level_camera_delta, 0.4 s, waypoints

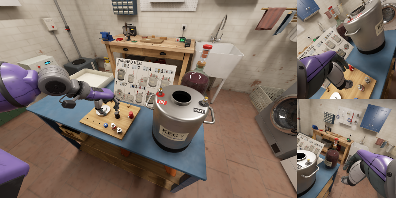R 405 131 138, -25 93 27, 21 -21 95, 20, tips 15 29 125, 24 64 125, 6 64 125, -10 40 66. L -178 348 302, 0 100 0, -76 0 -65, 38, tips 15 -20 125, 24 -73 125, 6 -73 126, -10 -40 66. Base. Head 18 43. Camera 523, 0 68 74, 100 0 0

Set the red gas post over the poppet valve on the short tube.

R500500500500500500499t500500500i500500500m500500500r500500500 L486630498500496500501t500500500i500500500r500500499 B500500500
